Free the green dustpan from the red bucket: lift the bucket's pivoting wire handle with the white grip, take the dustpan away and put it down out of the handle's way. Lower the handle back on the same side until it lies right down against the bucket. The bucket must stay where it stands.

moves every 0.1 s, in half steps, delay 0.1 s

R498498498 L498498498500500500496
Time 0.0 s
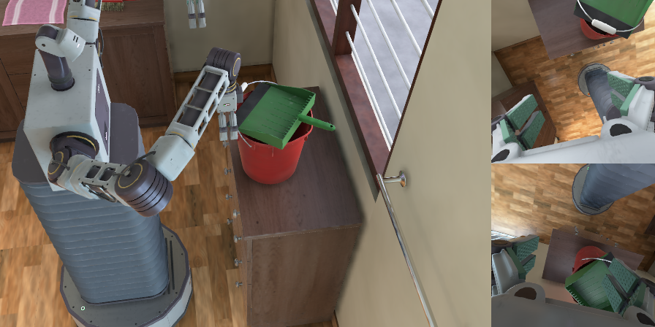C551 R487793523499600500487500599112e441751435 L461769623500600500515500401112e375735672

R502498498500504502500 L504504494498496500500
R510498498502508506495 L512514488494492498487
R520500500504514512500 L526528478488486496500
R528504500506520518497 L536540469484478494488
R534504499506526522500 L543548465480474492500
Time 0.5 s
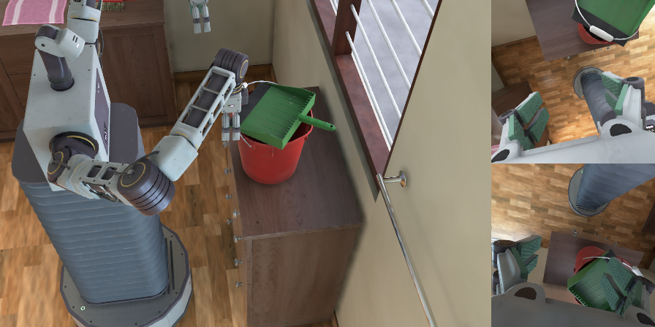C551 R491793523491600503497497600104e443752437 L466775619503600493524492403092e378735672

R536504497506528524496 L545552463478472492488
R536504497506528524500 L541550463478470492500
R534504499508528524497 L537548465478470492488
R532504500508528524500 L535546465478470490500
R532506500508528522496e522514526 L536546467476470490488
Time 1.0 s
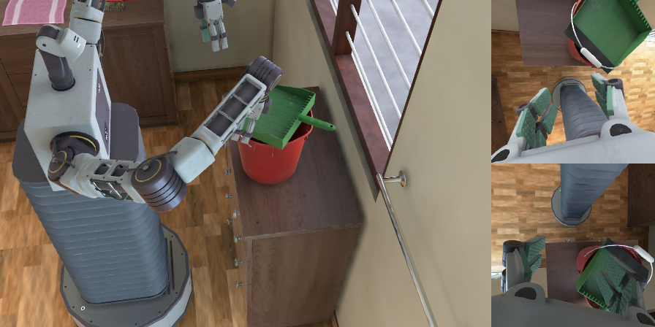C551 R500795523473596512521493598098e448756441 L477788611512597477545475414070e381737673

R532506502508526522500e522514528 L534544469476470490500
R532504502508526524497 L532544472478472492500
R532504502508526524500 L530540472478472492500
R530506502508526524497 L528538472478470492500
R528506502508526524500 L524538474478470490500
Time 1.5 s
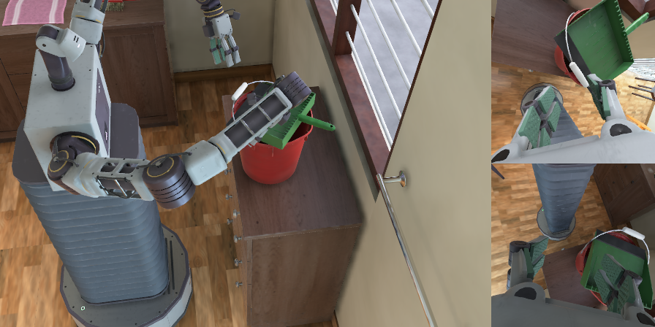C551 R510797523458586527545494589089e453760447 L487800604526589464563456436060e384741675

R526506502508526524500 L520534476478472490500
R520504502506522520500 L514528480480476492500
R516502502506516514500 L510520486486482494500
R508500502504510508500 L504510492492490496500
L500502496
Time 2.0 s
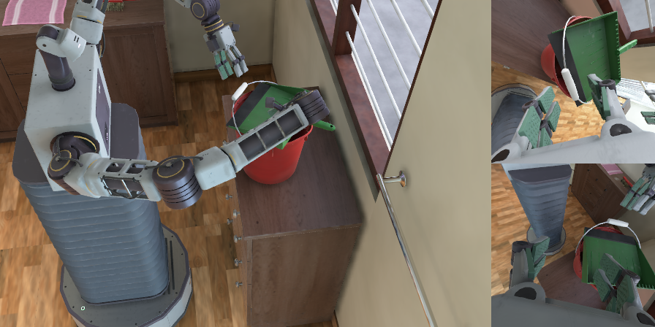C551 R516799524450576542562498578088e458766451 L492808599540581457571443458060e384742676

hold
R496496498
hold
hold
L498496500500498500500
R494496498 L496496498
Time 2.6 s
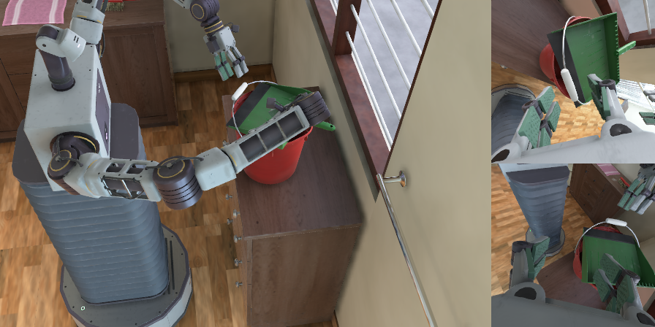C551 R516799524450576542563499578088e458767450 L492808598540581457571443459060e384743676

R494494498
L496496498
hold
hold
R504502502502506504497 L502512496500500500496
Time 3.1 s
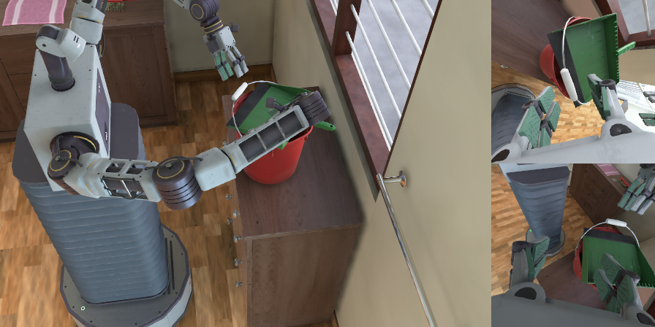C551 R516798524450576542563498578088e457766450 L492808598541581457571443459060e384742676

R510504504502510510494 L506526490500500500490
R518506504506516518500 L512540484
R524506504508522522497 L516544480500500500495
R526508504508526524500 L516544480e546512491
R526506504508528526496 L514538480e544522497
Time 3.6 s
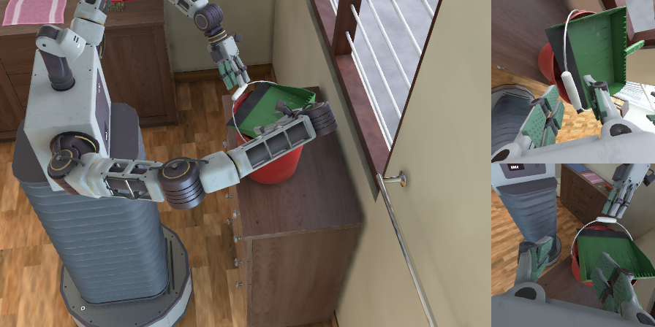C551 R521800525446567552572505569079e460770453 L495817595540581457571443459045e390742674

R524506504510528526500 L510528486
R522508506510526526497 L506518490500500500473
R522506506510526526500 L500506494
R522508506510526526497e510526514
R522508506510526526500
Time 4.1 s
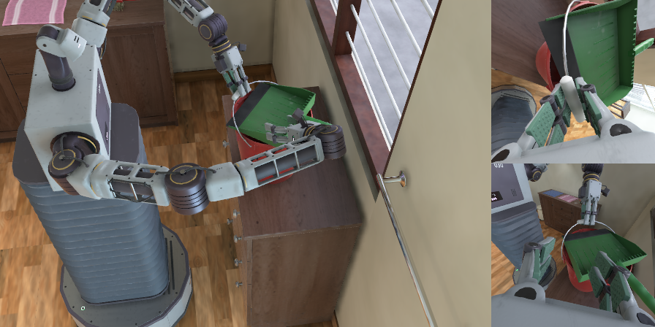C551 R528803526447549570584519550070e462778454 L498823592540581457571443459019e396744673

R520506506508526526497 L498494498
R520510508508526526500 L502488496500500502500
R520508506510526526497 L508476494502500504500e520510496
R520510506510526526500 L518464490506500508500e532514492
R520508506508526526497 L526456486508500512500e544512483
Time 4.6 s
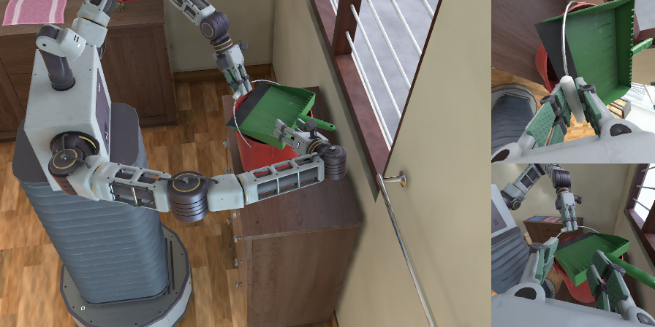C551 R535806528456530585587536533062e463784452 L499821591538582458573445458020e397744672

R518508508508526528500 L534452479508500514500e556514475
R518508506510528528497 L538454475508500514500e559510465
R518512508510526528500 L540462475508500512500e561508459
R518508506508526526500 L538466475506500512500e561510457
R516510508508526526500 L532474480504500510500e551510461
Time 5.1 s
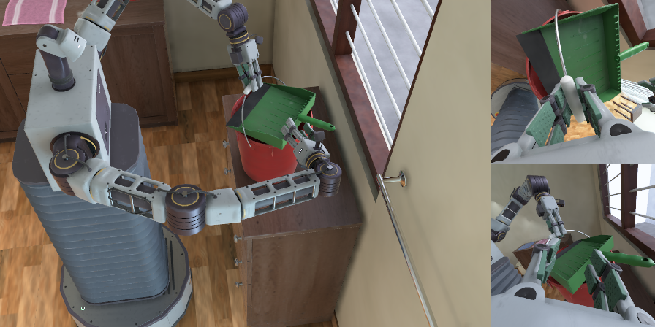C551 R541809530472514595582556516056e461790446 L509810586527590465579458454020e409746666

R516510508508526526500 L522484486504500506500e538506467
R514510510508526528500 L510492494
R514508510508526528500
R512512510508524528500 L496498502
R514512510508524526500
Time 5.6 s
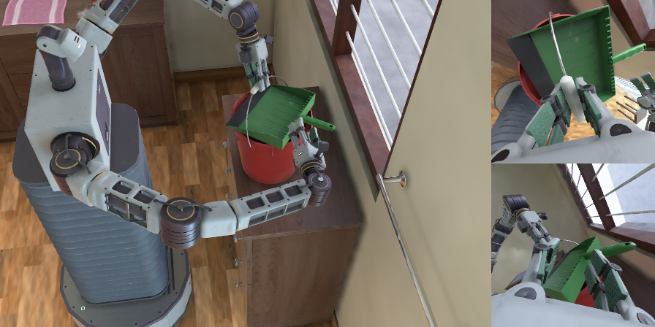C551 R546813532493502600567574503056e457794439 L513807583523591467580463454020e416747660

R514512510508526528500
R514510510508526528500
R512512508508526528500
R512514510508526528500e494504490
R510512510506524528500e492504490
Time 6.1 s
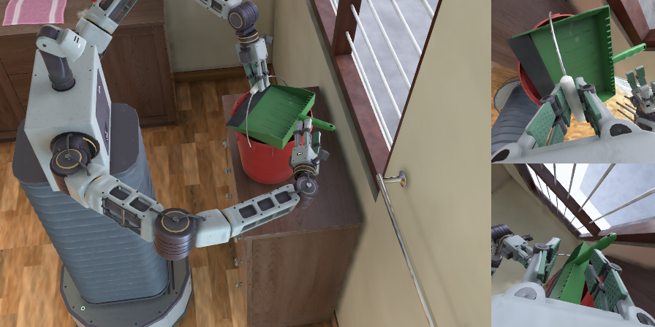C551 R550817535516496599546588496056e454797433 L513807583523591467580463454020e416747660

R510512512506524528500e494510492
R510514510506524528500e496514494
R510518510506524528500e494512494
R510510510506524526500e496510496
R508512510506524526500e498510498
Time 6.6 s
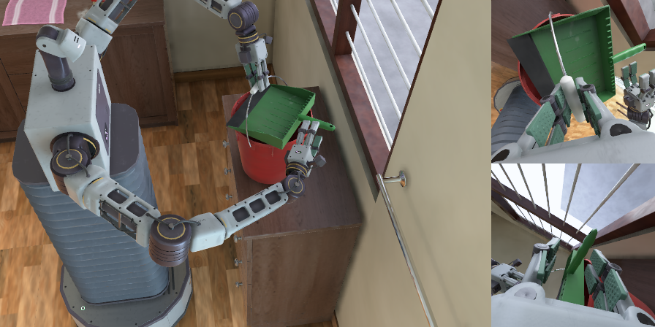C551 R554821537538497592521598495056e451799429 L513807583523591467580463454020e416747660

R504510508506518522500
R502506508504512516500
R500502504500508508500
hold
hold
